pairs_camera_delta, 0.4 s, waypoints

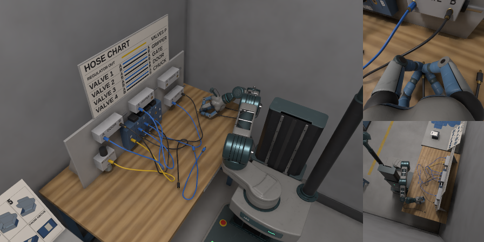R 126 -69 1673, -78 35 51, 54 -2 84, 11, tips 0 -12 151, 5 0 148, 0 18 154, -18 0 154. Base. Camera 1146, 1 -73 -69

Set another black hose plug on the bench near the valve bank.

position x=+13 y=-40 z=-54 rotation rx=-0.7 ry=-0.5 rz=-5.5 grip=-11 thumb thumb_x=+0 thumb_y=+9 thumb_z=-5 index index_x=-13 index_y=+0 index_z=-9 middle middle_x=+0 middle_y=-29 middle_z=-19 ring ring_x=+29 ring_y=+0 ring_z=-19
